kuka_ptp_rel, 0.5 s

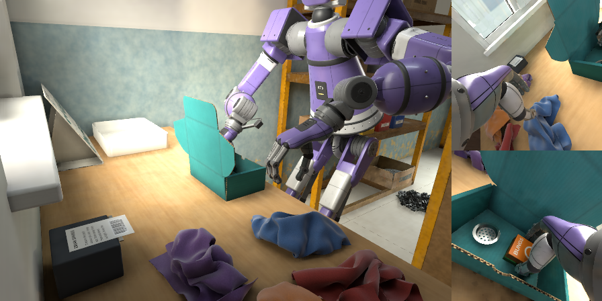R joints 51 28 -61 111 2 -80 63, 452 -51 776, 2 0 -100, 100 2 2, 64, tips 15 7 124, 21 86 125, 4 86 125, -12 86 122. L joints 54 75 -44 113 61 -40 16, 490 298 893, 9 -4 -100, -92 37 -10, 44, tips 15 -18 124, 21 -77 125, 4 -77 125, -12 -77 122. Torso joints 439. Base. Camera 932 722 1155, -51 -79 -33, -84 54 2

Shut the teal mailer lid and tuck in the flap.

R: PTP_REL {A1 2.15, A2 0.66, A3 2.90, A4 10.97, A5 1.17, A6 -10.02, A7 -1.70}
R: GRIP(56.8)
R: SET_thumb({thumb_x -0.3, thumb_y 6.0, thumb_z 0.0})
R: SET_index({index_x 0.1, index_y -5.0, index_z 0.0})
R: SET_middle({middle_x 0.0, middle_y -5.2, middle_z 0.0})
R: SET_ring({ring_x -0.1, ring_y -4.6, ring_z 0.0})
L: GRIP(44.2)
